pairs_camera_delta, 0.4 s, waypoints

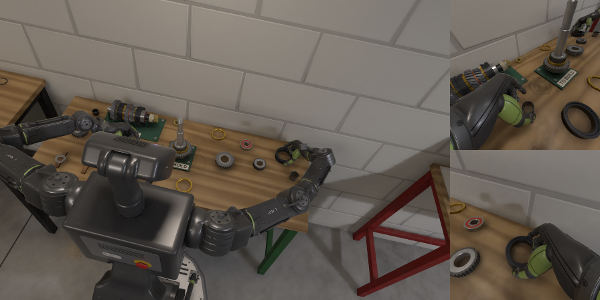R 272 24 1398, -61 43 66, 6 -81 58, 48, tips 15 3 125, 14 90 126, 6 43 67, -9 40 59, -21 40 54. L -384 -20 1279, 33 76 56, -55 63 -54, 31, tips 15 -15 124, 15 -79 126, 6 -44 74, -10 -40 66, -22 -39 60. Base. Camera 1895, 12 -59 -80

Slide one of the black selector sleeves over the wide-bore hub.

R: position x=-5 y=-27 z=-37 rotation rx=+0.1 ry=+0.0 rz=+0.0 grip=-14 thumb thumb_x=+1 thumb_y=+31 thumb_z=-3 index index_x=+2 index_y=-30 index_z=-3 middle middle_x=+0 middle_y=+0 middle_z=-3 ring ring_x=+0 ring_y=+1 ring_z=-3 little little_x=+0 little_y=+1 little_z=-2 | L: position x=+0 y=+0 z=+0 rotation rx=+0.0 ry=+0.1 rz=-0.1 grip=-1 thumb thumb_x=+0 thumb_y=+0 thumb_z=+0 index index_x=+0 index_y=+0 index_z=-1 middle middle_x=+0 middle_y=+0 middle_z=+0 ring ring_x=+0 ring_y=+0 ring_z=+0 little little_x=+0 little_y=+0 little_z=+0
